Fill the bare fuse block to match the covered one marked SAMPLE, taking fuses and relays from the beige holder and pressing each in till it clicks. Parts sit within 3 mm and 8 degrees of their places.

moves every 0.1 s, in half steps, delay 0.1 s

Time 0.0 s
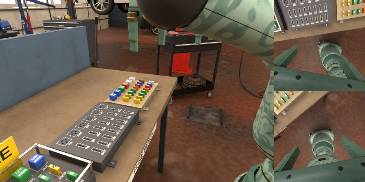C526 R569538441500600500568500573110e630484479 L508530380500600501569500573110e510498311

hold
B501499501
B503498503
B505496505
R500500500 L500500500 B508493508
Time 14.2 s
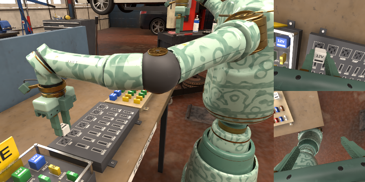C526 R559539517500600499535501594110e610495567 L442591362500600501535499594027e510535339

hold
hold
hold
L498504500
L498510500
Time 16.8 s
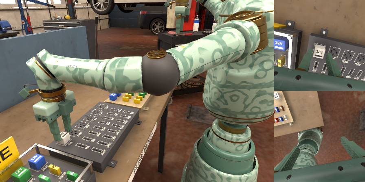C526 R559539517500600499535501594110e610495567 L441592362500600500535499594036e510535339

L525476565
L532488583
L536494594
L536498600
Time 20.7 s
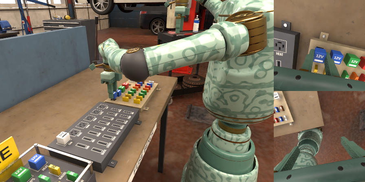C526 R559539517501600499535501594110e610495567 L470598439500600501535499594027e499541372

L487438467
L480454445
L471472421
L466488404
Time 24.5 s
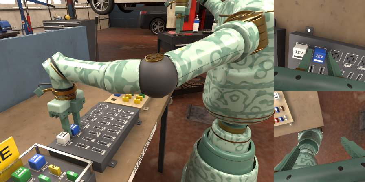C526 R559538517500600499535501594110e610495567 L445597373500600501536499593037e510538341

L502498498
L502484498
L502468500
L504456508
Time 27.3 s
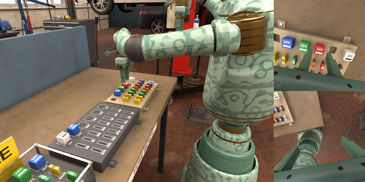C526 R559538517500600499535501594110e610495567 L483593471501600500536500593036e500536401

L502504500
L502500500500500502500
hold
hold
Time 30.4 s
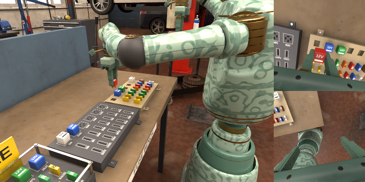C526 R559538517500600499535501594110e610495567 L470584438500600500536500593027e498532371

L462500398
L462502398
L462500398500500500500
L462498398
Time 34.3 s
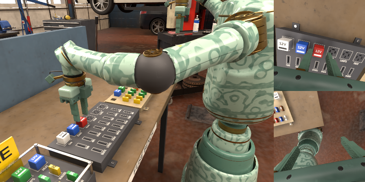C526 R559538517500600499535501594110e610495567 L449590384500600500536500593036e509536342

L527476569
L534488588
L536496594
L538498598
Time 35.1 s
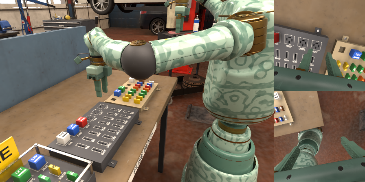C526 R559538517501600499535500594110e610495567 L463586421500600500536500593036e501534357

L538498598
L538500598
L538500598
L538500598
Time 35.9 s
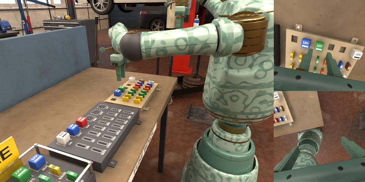C526 R559538517501600499535500594110e610495567 L480586463500600500536500593036e497532391

L538502598e524506591
L536506594e530510587
L532514585
L525524567
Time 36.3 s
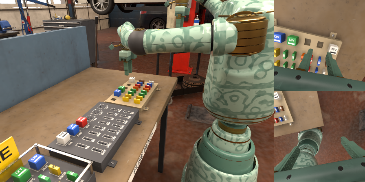C526 R559538517501600499535500594110e610495567 L488587483501600499536500593036e503533411

L520530547
L511530524
L504526508
L500516502
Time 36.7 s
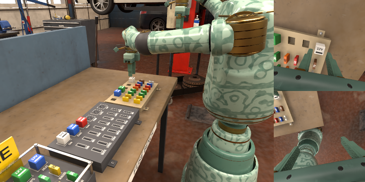C526 R559538517500600499535501594110e610495567 L491593492501600500536500593036e509536422

hold
hold
L500498498
L500500498
L500506498
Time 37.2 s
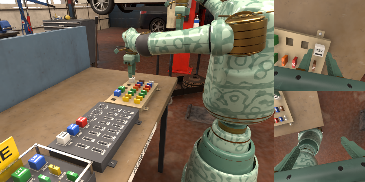C526 R559538517500600499535501594110e610495567 L491594492500600500536500593036e509537422

L500516498
L500524498
L500528500
L500524500
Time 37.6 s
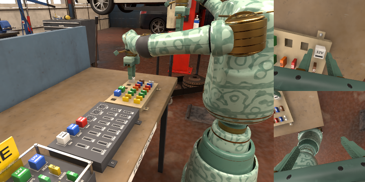C526 R559538517500600499535501594110e610495567 L491598492501600500536500593036e510539422

L502516500
hold
L500500498
L500498498502500502464
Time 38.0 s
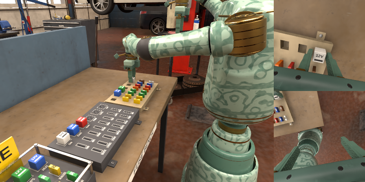C526 R559538517500600499535501594110e610495567 L491601492501600500536500593036e510541423

hold
L500500500500500500500
hold
hold
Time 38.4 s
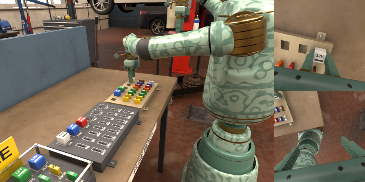C526 R559538517500600499535501594110e610495567 L491601492500600501536499593027e510541422

hold
L500482498
L500464498
L500444496
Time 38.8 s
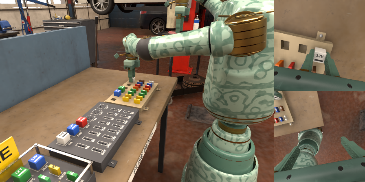C526 R559538517501600499535501594110e610495567 L491600492500600500536500593027e510540422

L498434490
L489436470
L480452445
L471472421
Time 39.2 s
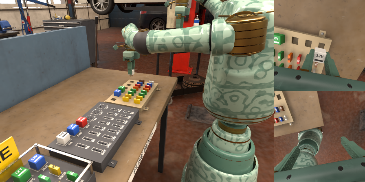C526 R559538517500600499535501594110e610495567 L490588489499600501536499593027e506534418

L466488404
L462496396
L462500396
L462500396
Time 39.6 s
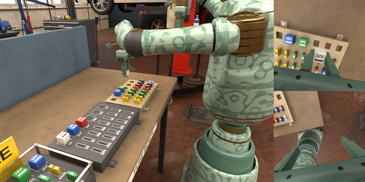C526 R559538517500600499535501594110e610495567 L484584473499600501536499593027e499532399

L462502396
L462502396
L462502396
L464500396
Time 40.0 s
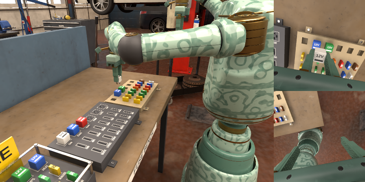C526 R559538517500600499535501594110e610495567 L474584449499600501536499593027e497532379

L464500398
L462500398
L462500398
L464500398
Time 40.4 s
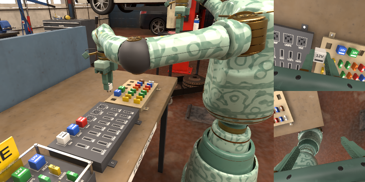C526 R559538517500600499535501594110e610495567 L467584430499600501536499593027e499532362

L464498400
L464502402
L466510408
L473522427
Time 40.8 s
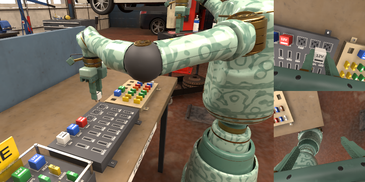C526 R559538517500600499535501594110e610495567 L458584406500600501536499593027e504533349

L482532449
L491534472
L497526488500500500500
L500514498
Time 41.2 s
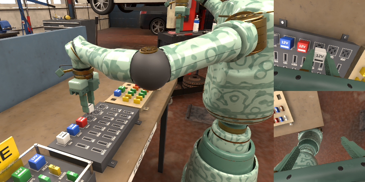C526 R559538517500600499535501594110e610495567 L453590394500600501536499593027e507535344

hold
hold
hold
L500504500
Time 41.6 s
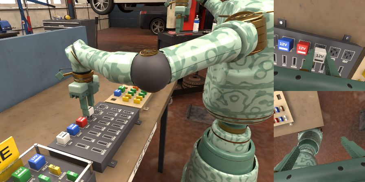C526 R559538517500600499535501594110e610495567 L453592394500600501536499593027e507536344

L500510500
L500516500
L502520500
L502520500
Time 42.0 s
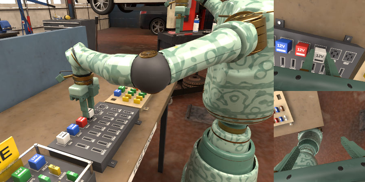C526 R559538517500600499535501594110e610495567 L453595394500600501536499593027e507537345

L502524500
L502524500
L502522500
L502514500
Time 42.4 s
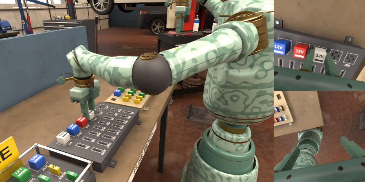C526 R559538517500600499535501594110e610495567 L453597394499600501536500593027e507538345

L502504500
L502500500
L502496500
hold
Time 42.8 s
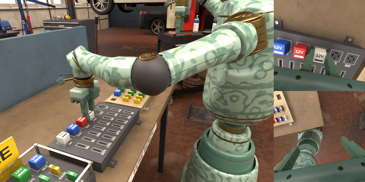C526 R559538517501600499535501594110e610495567 L453597394500600501536500593027e507538345

hold
L502498500500500500510
L502498500500500500509
L500500500
L500498500
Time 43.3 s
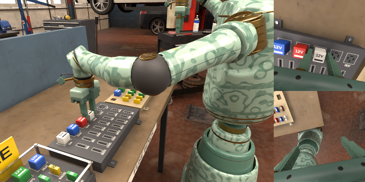C526 R559538517500600499535501594110e610495567 L453597394499600501536500593036e507538345

L500484500
L502468500
L504456506
L507454516
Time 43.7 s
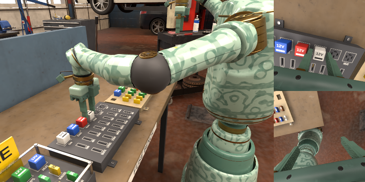C526 R559538517501600499535501594110e610495567 L453594394499600501536500593036e507537345

L516462541
L523474565
L530488583
L536496594
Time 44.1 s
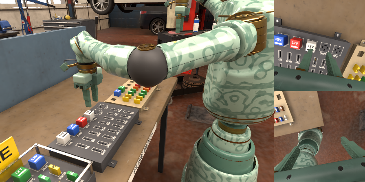C526 R559538517501600499535501594110e610495567 L456586402499600501536500593036e505534348

L538498598
L538498598
L538500598e481506567
L538498600e485508571
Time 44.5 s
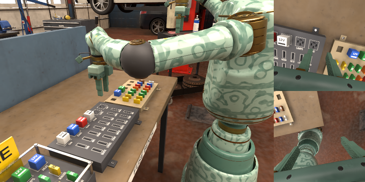C526 R559538517501600499535500594110e610495567 L464586422500600500536500593036e500533359

L538500600
L538502598
L536508594
L532512585
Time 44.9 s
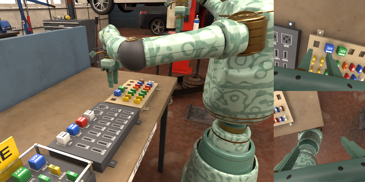C526 R559538517501600499535500594110e610495567 L472586444500600500536500593036e497534376

L527522567
L520532547
L511532526
L504526510
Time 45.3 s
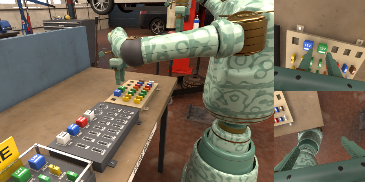C526 R559538517500600499535501594110e610495567 L478591459500600500536500593036e498536389

L502514500
hold
hold
L500498500
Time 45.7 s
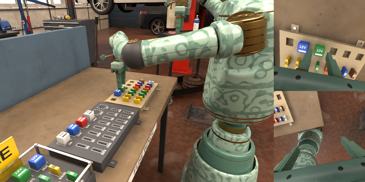C526 R559538517500600499535501594110e610495567 L479594460500600500536500593036e498539390

L500500500
L500506500
L502516500
L502524500
L500528498
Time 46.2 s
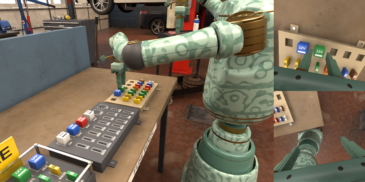C526 R559538517500600499535501594110e610495567 L479596460500600500536500593036e499540390

L500522498
L500514500
L502506500
hold
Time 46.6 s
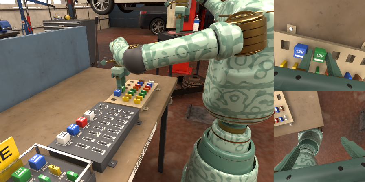C526 R559538517500600499535501594110e610495567 L478601460500600500536500593036e499542391

hold
L500498500500500500464
hold
hold
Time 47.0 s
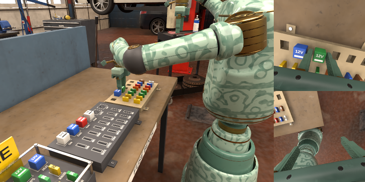C526 R559538517500600499535501594110e610495567 L479601460500600500536500593036e499543391

hold
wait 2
L500482500
L500464498
L498444496
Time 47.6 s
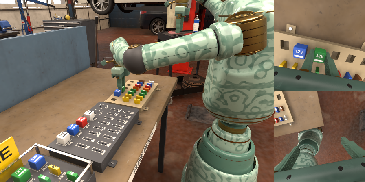C526 R559538517501600499535501594110e610495567 L479600460500600500536500593027e499542391

L497434488
L489438468
L480452445
L471472423
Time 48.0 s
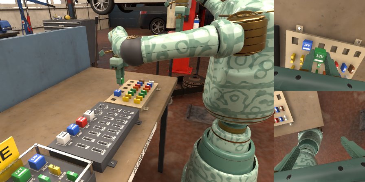C526 R559538517500600499535501594110e610495567 L477588457499600501536500593027e497534387

L466488406
L464496398
L462498396
L462498396e515508429
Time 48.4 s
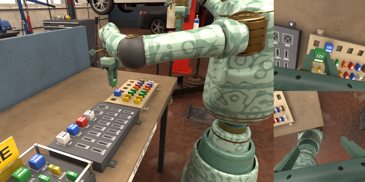C526 R559538517500600499535501594110e610495567 L470584438500600501536499593027e498532371

L464500398
L466504402
L468510409
L473522427
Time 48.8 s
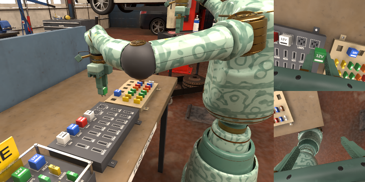C526 R559538517500600499535501594110e610495567 L462584417500600501536499593027e502534356

L482532447
L489532472
L497526488
L500514498
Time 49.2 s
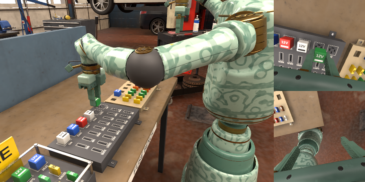C526 R559538517500600499535501594110e610495567 L457590405500600501536499593027e505536349

hold
hold
L502506500
L502512500
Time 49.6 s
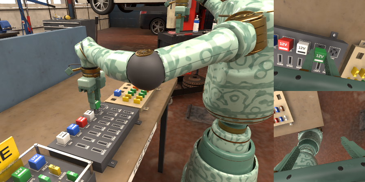C526 R559538517500600499535501594110e610495567 L457592404500600500536500593027e505537349

L500518500
L500520500
L502522500
L502524500
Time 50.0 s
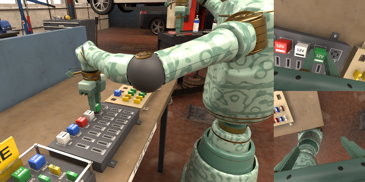C526 R559538517500600499535501594110e610495567 L457596404499600500536500593027e505539350

L502522500
L502522500
L502514500
L502504500
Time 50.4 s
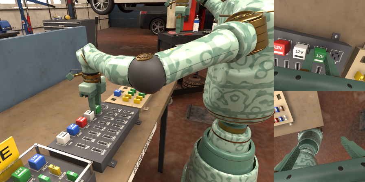C526 R559538517500600499535501594110e610495567 L457597404499600500536500593027e505540350

L502500500
L502496500
hold
hold
L502498500500500500510
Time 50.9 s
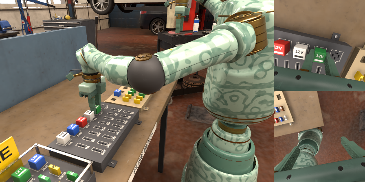C526 R559538517501600499535501594110e610495567 L457597404500600500536500593027e505540350

L502498500500500500509
hold
L500498500
L500484500
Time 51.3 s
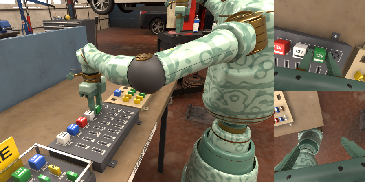C526 R559538517500600499535501594110e610495567 L457597405500600500536500593036e505540350

L502468500
L504456506
L507454514
L514462539
